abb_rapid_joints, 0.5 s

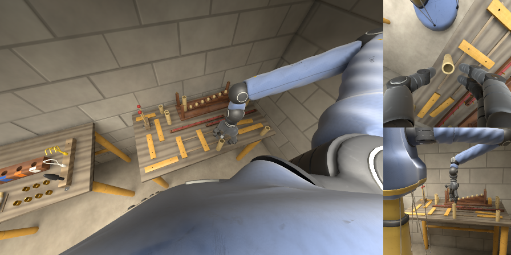R joints 89 61 -123 139 -68 -25 129, 418 -322 183, 0 0 -100, 83 56 0, 50, tips 0 -37 177, 15 36 178, -15 36 178. Torso joints 899. Base. Head -16 58. Camera 121 -28 920, 50 -14 -85, -28 -96 0
MoveAbsJ [89.4,61.0,-122.5,139.0,-67.5,-25.0,129.1], vmax, fine, tool0;
g_MoveTo 50.5;
Set_thumb [0.0,-37.2,176.5];
Set_index [15.2,35.9,178.0];
Set_middle [-15.2,35.6,178.4];
Set_torso [899.2];
Set_base [0.0,0.0,0.0];
Set_head [-16.0,58.3];

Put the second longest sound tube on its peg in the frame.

MoveAbsJ [85.1,60.3,-122.9,136.0,-64.3,-28.1,125.9], vmax, fine, tool0;
g_MoveTo 45.6;
Set_thumb [0.0,-34.6,176.9];
Set_index [15.2,33.1,177.9];
Set_middle [-15.2,32.9,177.8];
